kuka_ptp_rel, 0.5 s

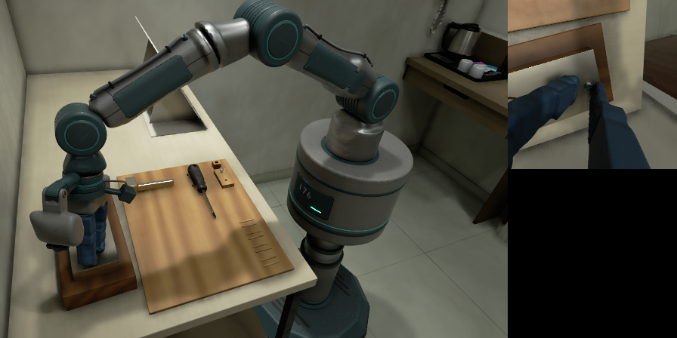R joints 6 57 60 15 56 29, 787 -24 88, 17 20 -96, 65 71 26, 19. Torso joints 164. Base. Camera 881 482 658, -56 -58 -59, -77 63 11

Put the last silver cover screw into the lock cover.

PTP_REL {A1 0.10, A2 -2.55, A3 0.66, A4 -0.68, A5 1.95, A6 -0.61}
